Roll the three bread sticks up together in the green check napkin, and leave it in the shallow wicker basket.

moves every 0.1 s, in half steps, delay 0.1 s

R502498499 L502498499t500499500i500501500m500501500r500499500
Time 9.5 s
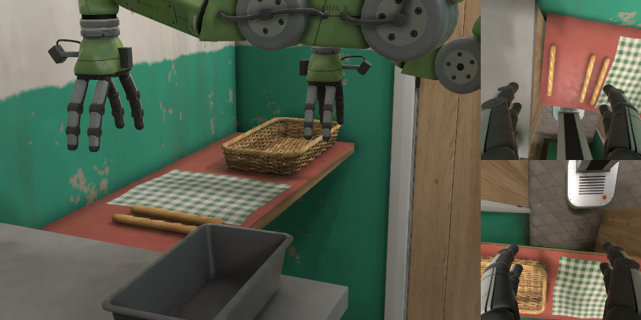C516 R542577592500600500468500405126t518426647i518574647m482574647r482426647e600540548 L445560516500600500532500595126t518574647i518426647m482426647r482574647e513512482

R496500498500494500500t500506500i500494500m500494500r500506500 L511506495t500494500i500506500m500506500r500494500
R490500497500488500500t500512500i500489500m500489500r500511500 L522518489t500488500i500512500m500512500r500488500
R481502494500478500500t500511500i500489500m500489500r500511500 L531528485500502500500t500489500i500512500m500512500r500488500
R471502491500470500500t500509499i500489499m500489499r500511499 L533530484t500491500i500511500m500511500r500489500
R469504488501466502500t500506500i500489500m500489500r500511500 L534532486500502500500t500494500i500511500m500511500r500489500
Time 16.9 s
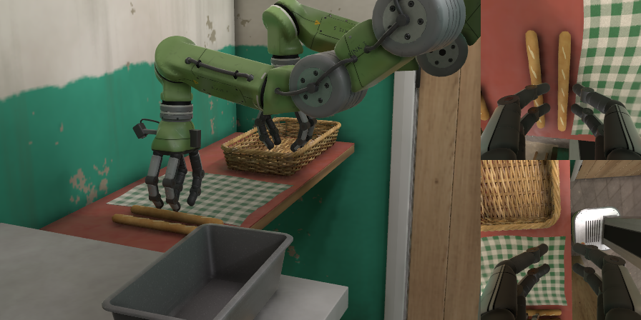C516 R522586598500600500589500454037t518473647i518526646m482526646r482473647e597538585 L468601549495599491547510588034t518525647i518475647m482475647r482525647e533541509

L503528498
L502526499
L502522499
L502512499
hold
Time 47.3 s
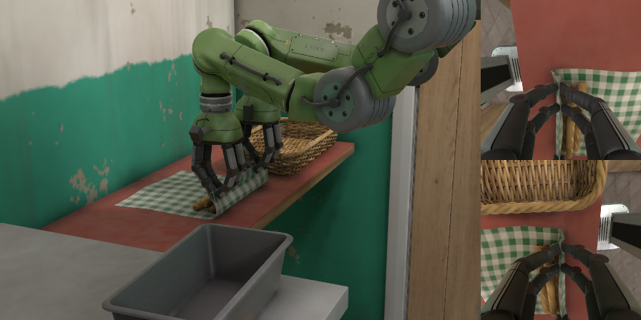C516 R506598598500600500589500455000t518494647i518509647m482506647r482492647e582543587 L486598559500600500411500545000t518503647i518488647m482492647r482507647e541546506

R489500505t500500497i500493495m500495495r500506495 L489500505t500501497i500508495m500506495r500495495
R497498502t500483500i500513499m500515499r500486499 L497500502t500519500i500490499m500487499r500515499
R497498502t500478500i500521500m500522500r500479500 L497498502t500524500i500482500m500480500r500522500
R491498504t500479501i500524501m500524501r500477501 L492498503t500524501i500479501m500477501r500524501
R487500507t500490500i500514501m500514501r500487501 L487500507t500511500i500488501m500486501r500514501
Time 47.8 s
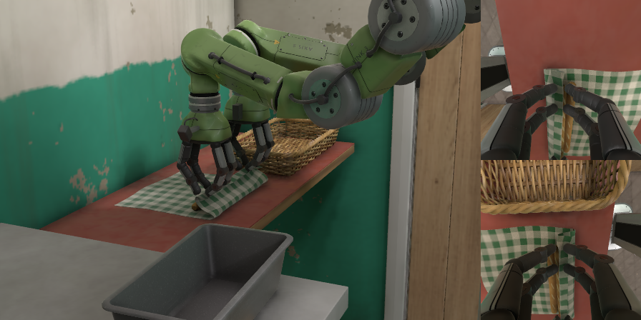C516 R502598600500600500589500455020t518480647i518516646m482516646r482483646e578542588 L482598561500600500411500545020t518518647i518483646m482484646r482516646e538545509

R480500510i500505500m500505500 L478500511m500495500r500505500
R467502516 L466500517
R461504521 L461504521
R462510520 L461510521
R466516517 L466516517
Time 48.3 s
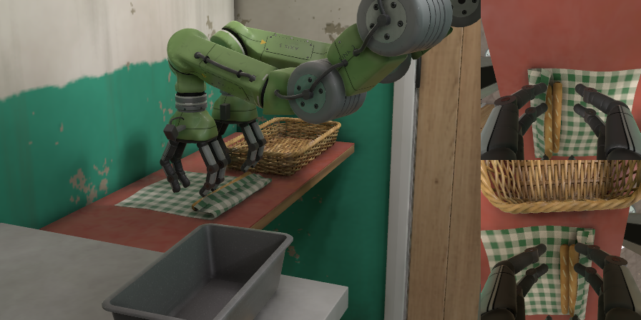C516 R495599604500600500589500455043t518471647i518530647m482529647r482471647e570541590 L475599565500600500411500545043t518530647i518471647m482471647r482530647e532544514

R470520517 L469520515
R470522517 L472522515
R467520516 L467520516
R467508516 L467510516
R468492518 L467492516
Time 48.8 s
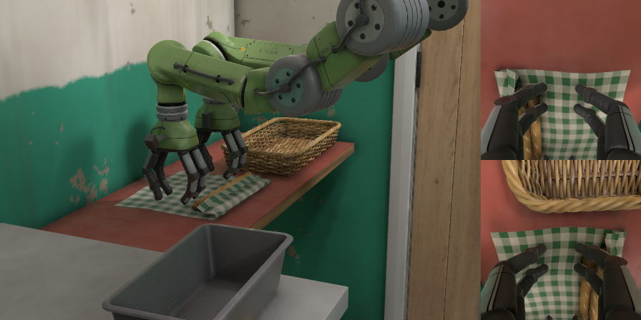C516 R485604608500600500589500455043t518471647i518530647m482529647r482471647e561541592 L465604570500600500411500545043t518530647i518471647m482471647r482530647e524542520

R462482520 L462482520
R450478526 L451478525
R439480531 L444480528
R437486533 L441484530
R448490527 L450490526
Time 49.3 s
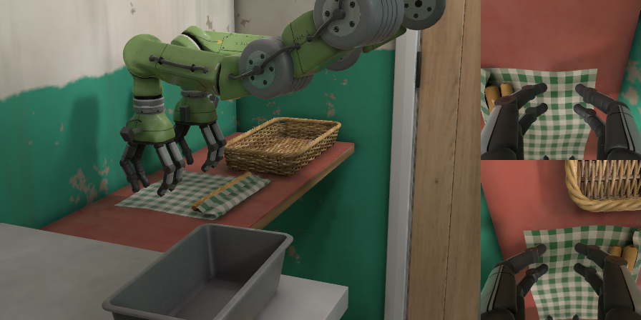C516 R472601615500600500589500455043t518471647i518530647m482529647r482471647e547535597 L453601576500600500411500545043t518530647i518471647m482471647r482530647e513535527

R464492518 L464492518
R481494508 L481494508
R494494502 L497494502
hold
hold
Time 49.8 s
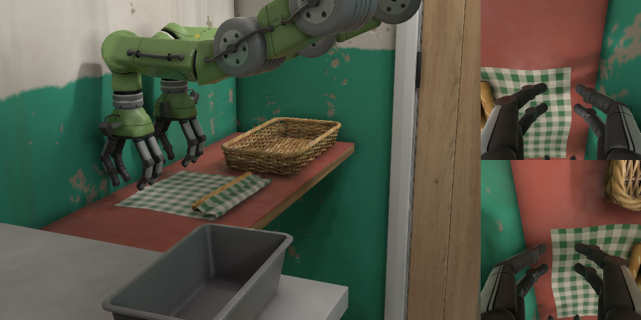C516 R463600620500600500589500455043t518471647i518530647m482529647r482471647e538529600 L444600580500600500411500545043t518530647i518471647m482471647r482530647e505528533

hold
hold
R519498496502500496500t500503500i500497500m500497500r500503500 L515498480498500497500t500497500i500503500m500503500r500497500
R543496491503500493500t500505500i500494500m500495500r500505500 L534496458497500495500t500495500i500505500m500505500r500495500
R567494487505500489500t500505500m500495500r500505500 L555496436497500492500t500495500i500505500m500505500
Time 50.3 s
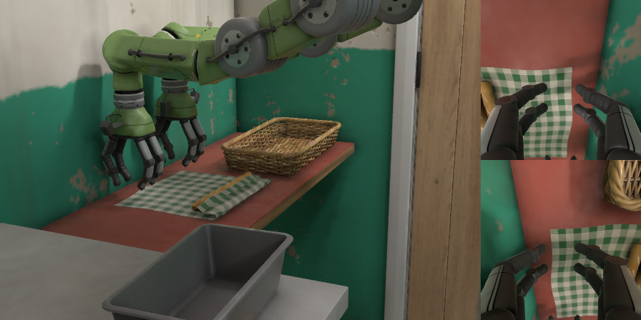C516 R464599619501600501589499455042t518471647i518529647m482529647r482471647e539530599 L445599579501600500411501545042t518529647i518471647m482471647r482529647e506529532

R582492483505502487500t500505500i500494500m500495500r500505500 L569494421495500489500t500495500i500505500m500505500r500495500
R589494480507502485500t500502499i500497499m500497499r500503499 L574496415493500487500t500496500i500505500m500505500r500495500
R592498481507500483500t500507498i500489497m500489497r500511497 L577498418493500487500t500496499i500507498m500507498r500493498
R593500478504500482500t500502499i500497499m500497499r500503499 L580504430493502487500t500498500i500502500m500502500r500498500
R589502473504500485500t500507498i500490497m500490497r500510497 L580508443495502489500t500496499i500506499m500506499r500495499
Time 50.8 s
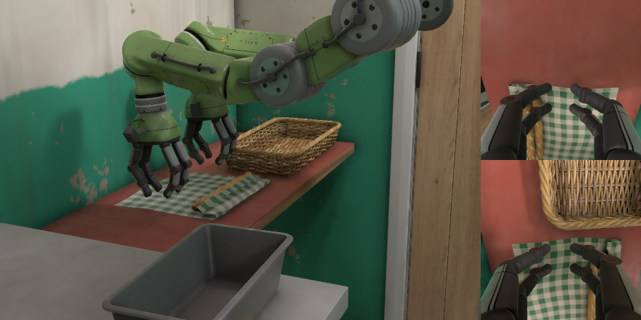C516 R486598615512599506588492454027t518478646i518521646m482521646r482479646e553535595 L463599559509599496411510545027t518521646i518479646m482479646r482521646e520539518

R582506471503502488500t500499502i500504502m500503502r500497502 L566508458494500492500t500500501i500499501m500499501r500501501
R575506471500502490500t500502500i500496499m500496499r500504499 L547506473
R557506476500500493500t500497502i500506502m500506502r500495502 L525504487498500497500
R537506483501500494500m500504501 L509502496t500501500i500498500m500498500
R517502490
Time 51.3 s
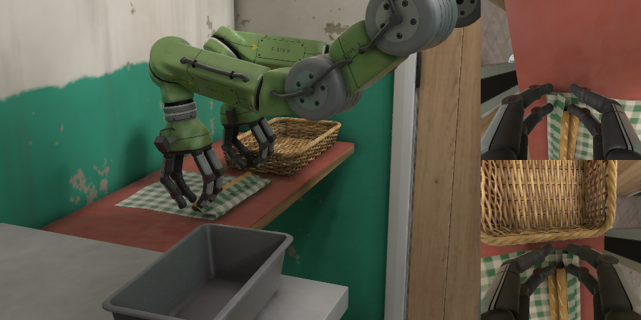C516 R506599609521597508587485453019t518481646i518516645m482516645r482483645e569538590 L478600550514599493412516545025t518521647i518480647m482480647r482520646e532542510

L502500499499500498500
R503500500499500498500t500499500 L502500499
hold
hold
hold
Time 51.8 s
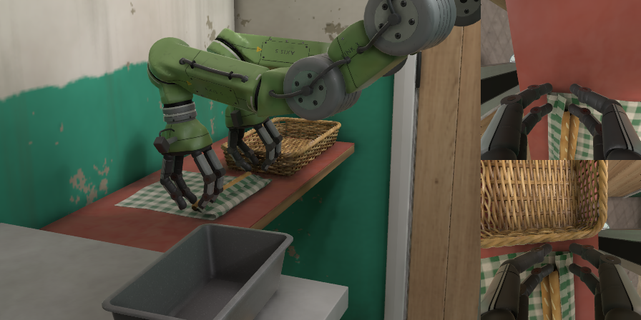C516 R508600608523597507586483453026t518479647i518521646m482521646r482480646e570538590 L478600550516598492412517545026t518521647i518479646m482479646r482520646e531542510

R506510498 L506510498
R510522500 L508520497
R508526501 L506522498
R503520500 L504520499
R502510499
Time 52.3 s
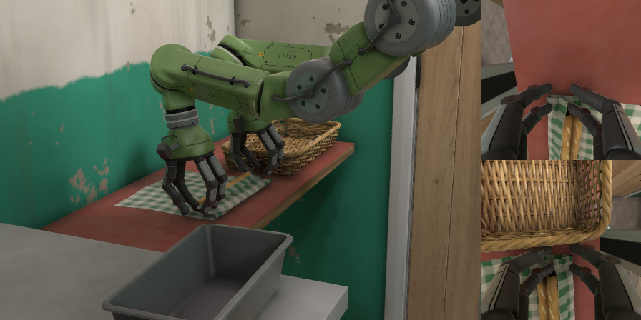C516 R510604608523597507586483453026t518479647i518521646m482521646r482480646e571540589 L479604549516598492412517545026t518521647i518479646m482479646r482520646e532543510

R502502499
L502498499
Rt500503500i500497500m500498500r500502500 Lt500497500i500502500m500502500r500498500
Rt500505500i500495500m500496500r500504500 Lt500495500i500505500m500505500r500495500
Rt500505500 Lt500495500
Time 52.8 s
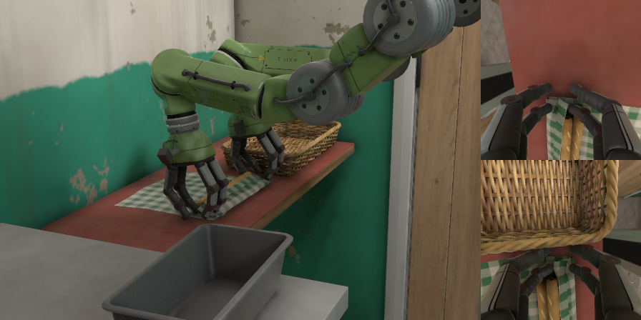C516 R510605608523597507586483453025t518479647i518521647m482520646r482480646e571540589 L479605549516598492412517545026t518521647i518479646m482479646r482520646e532544510

Rt500505500i500495500m500496500r500505500 Lt500495500i500505500m500505500r500495500
Rt500505500i500495500m500496500r500505500 Lt500495500i500505500m500505500r500495500
Rt500505500i500495500m500496500 Lt500495500i500505500m500505500r500495500
Rt500505500i500495500m500496500r500505500 Lt500495500i500505500m500505500r500495500
Rt500505500i500495500m500496500r500505500 Lt500495500i500505500m500505500r500495500
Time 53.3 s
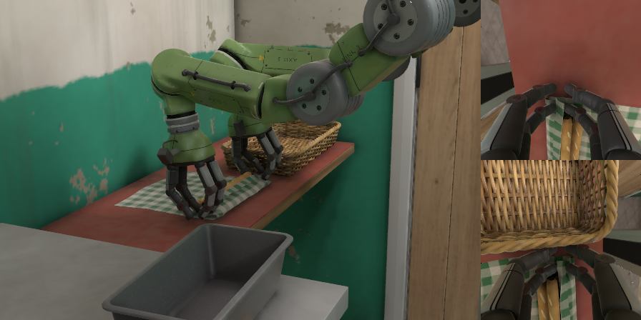C516 R510605608523597507586483453009t518488647i518513647m482515646r482486646e571540589 L479605549516598492412517545010t518512647i518486647m482486647r482513647e532544510

Rt500505500i500495500m500496500r500505500 Lt500495500i500505500m500505500r500495500
Rt500505500i500495500m500495500r500505500 Lt500495500i500505500m500505500r500495500
Rt500505500i500495500m500495500r500505500 Lt500495500i500505500m500505500r500495500
Rt500506500i500494500m500495500r500505500 Lt500495500i500505500m500506500r500494500
R500500500i500493499m500495500r500506500 L500500500t500494499i500506499m500507499r500493499
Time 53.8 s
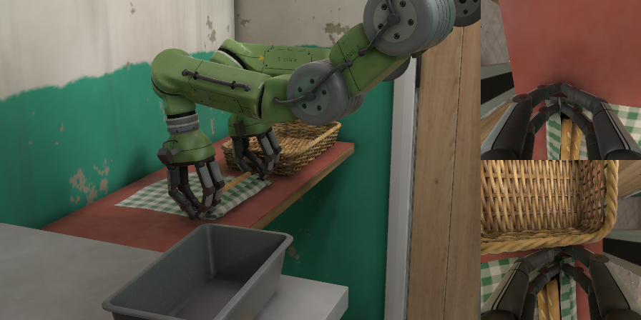C516 R510605608523597507586483453000t518494647i518508647m482509647r482492647e571540589 L479605549516598492412517545000t518506647i518492647m482492647r482508647e532544510

Rt500505499i500492499m500494499r500507499 Lt500495499i500508499m500508499r500492499
Rm500492499 Lt500494497i500508496m500508496r500492496
R500500500t500505498i500493497m500495498 L500500500t500489495i500516493m500517492r500483492
Rt500510495i500487493m500488494r500513494 Lt500482491i500525487m500526486r500475486
Rt500516492i500478488m500479489r500522489 Lt500479488i500529483m500530482r500470482
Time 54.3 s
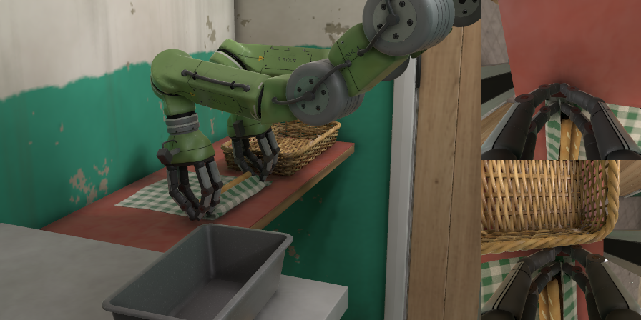C516 R509605608523597507586483453000t518495649i518507649m482509649r482493649e571541590 L479606550516598492412517545000t518504648i518493648m482492649r482507649e532544510

R502500499t500522488i500470483m500471484r500529483 L502500499
Ri500470482m500470483r500530482 L500502500t500480489
hold
R501500502
hold
hold
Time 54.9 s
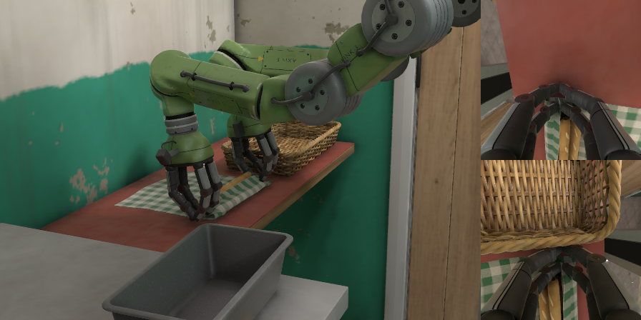C516 R509606608523597507586483453000t518497648i518507648m482509648r482493648e571541590 L478606550515598492412517545000t518503647i518493648m482492648r482507648e532544510

hold
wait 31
R500490497 L502492499
R500482497 L500484497
R499474496501500502500 L501476494501500502500
R498472497502500503500 L501470494502500503500
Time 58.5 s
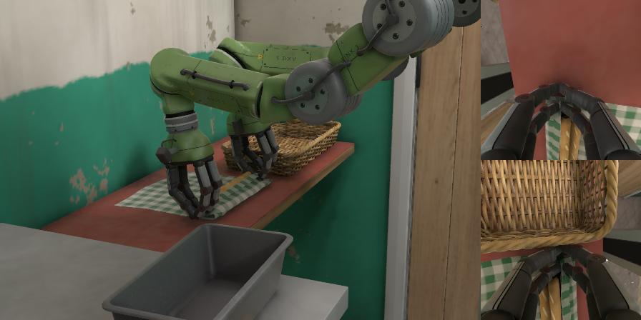C516 R509604608523597507587483453000t518497648i518507648m482509648r482493648e571540590 L478605549515598492412517545000t518503647i518493648m482492648r482507648e532544510

R494474499503498505500 L497472500502500506500
R491480504503498508500 L491480504503500508500
R487490507504498509500 L487490507505500511500
R487500507505498511500 L487500507507500513500
R489508505507498513500 L489508505507500513500
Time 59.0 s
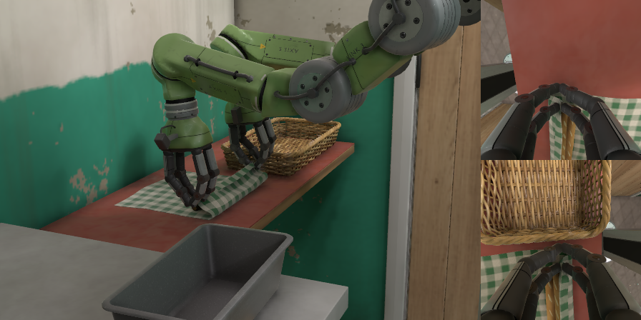C516 R507598609517598510588489453000t518497648i518507648m482509648r482493648e572539589 L476599550509599495411510545000t518503647i518493648m482492648r482507648e533543509

R492512506507498513500t500520489i500471483m500471484r500529483 L492512506505500511500t500481490i500528484m500530483r500471483
R494510502504498509500t500509493i500482489m500482490r500518489 L493508505504500509500t500491494i500517490m500519489r500482489
R492504503505498507500t500490498i500504497m500503497r500495497 L492504503505500507500t500511499i500496497m500496497r500504497
R489498505t500477499i500520498m500518498r500480498 L491500504t500523499i500480498m500481498r500520498
R487496507t500477500i500523500m500522500r500477499 L487496507t500522500i500478500m500477499r500523499
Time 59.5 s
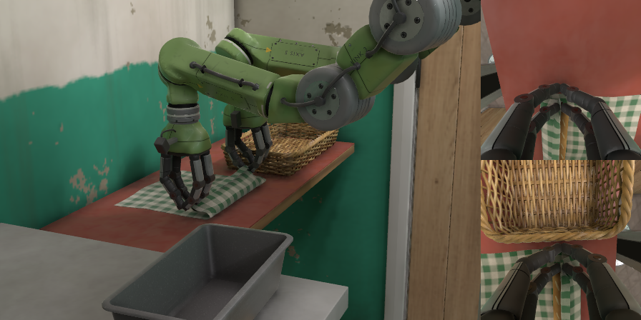C516 R503601610508598515589500455000t518494647i518506647m482509647r482493647e574542588 L473601552500600500411500545000t518505647i518493647m482492647r482508647e535546507

R487492507m500519501r500480501 L489492508t500517500
R488486501498500501500m500509500r500491500 L494486512m500491500r500509500
R490484493492500503500m500502500 L506482523m500498500
R491484484487500507500 L520482535
R491490474484500509500 L530488538
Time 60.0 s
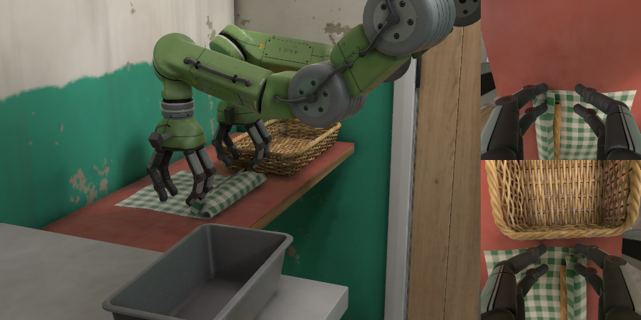C516 R500599611507599513589500455041t518471647i518529647m482529646r482471646e571541589 L471599555500600500411500545041t518529646i518472647m482471646r482529646e533544509

R491496467484500509500 L529494533
R493502470486500508500 L523498525
R495502479489500505500 L516502516
R499502488 L510502507
L504500502
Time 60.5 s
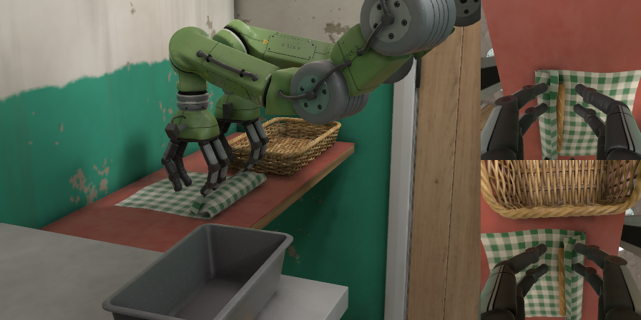C516 R497598603501600501589500455042t518471647i518529647m482529646r482471646e572542589 L477598563500600500411500545042t518529646i518472647m482471646r482529646e534544512

R502500499
hold
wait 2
R500504500 L500504500
R497510500 L498510501
R494508502 L494508502
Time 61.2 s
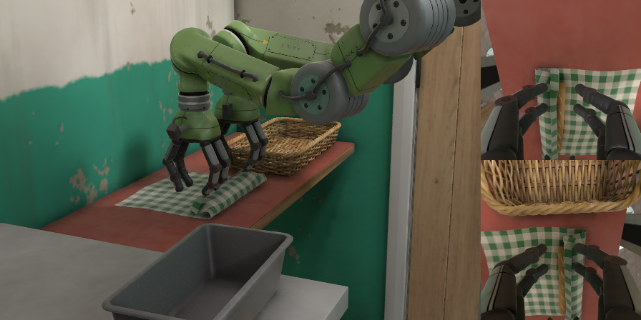C516 R497598603500600500589500455042t518471647i518529647m482529646r482471646e572542589 L477598564500600500411500545042t518529646i518472647m482471646r482529646e534544512

R491504504 L491504504
R487504507 L487504507
R486504508 L486504508
R484506509 L484506509
R484508509 L484508509
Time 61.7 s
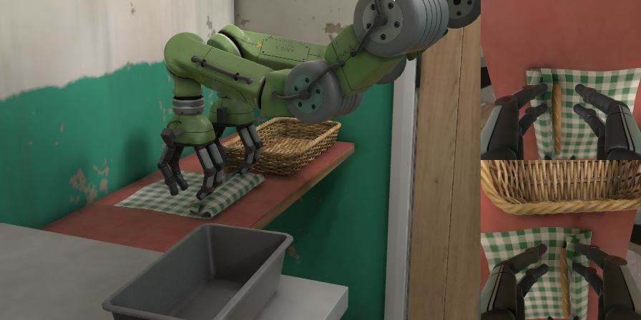C516 R494600604501600500589499455042t518471647i518529647m482529647r482471646e569542590 L474600565500600500411500545042t518529646i518472647m482471646r482529646e531544514

R484510509 L483510507
R484510509 L483508507
R481512508 L481510511
R478512511 L479514512
R473514514 L473512514
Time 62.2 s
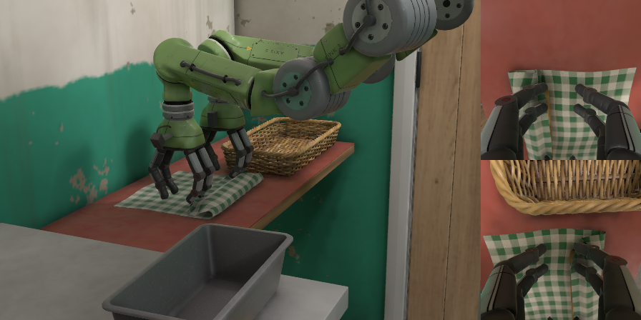C516 R488603607501600500589499455042t518471647i518529647m482530646r482471646e564542591 L469603568500600500411500545042t518529646i518472647m482471646r482529646e527543517

R467512519 L466506517
R460504524m500496501 L458492520
R453494527m500494501 L450480523
R436486534m500494501 L437476533
R425480539m500495501 L429478538
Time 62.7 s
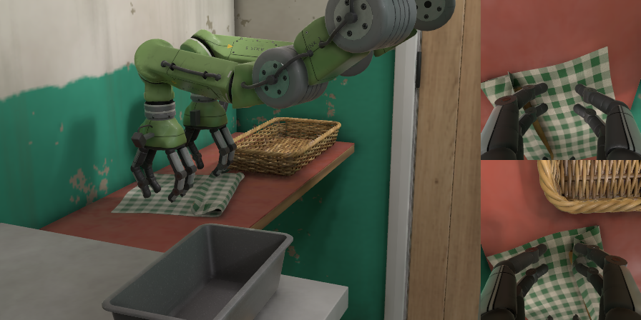C516 R478603612501600499589498455042t518471647i518529647m482531647r482471646e553538595 L459603573500600500411500545042t518529646i518472647m482471646r482529646e518539524

R436482534m500499500 L440482533
R457488523m500501500 L460488519
R481492511 L481494508
hold
R503496498 L503496498
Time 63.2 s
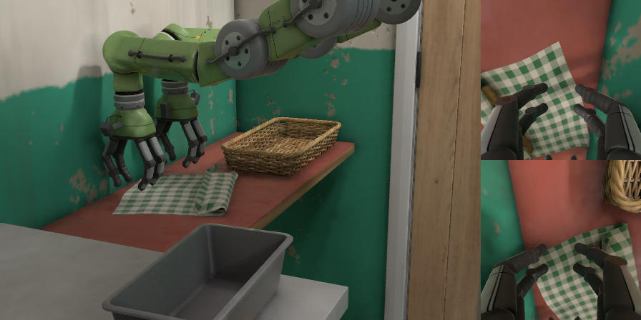C516 R463600620501600500589499455042t518471647i518529647m482528647r482471646e538530600 L444600580501600500411500545042t518529646i518472647m482471646r482529646e505529532

hold
hold
hold
hold
R516492481499492498500t500497500i500503500m500503500r500498500
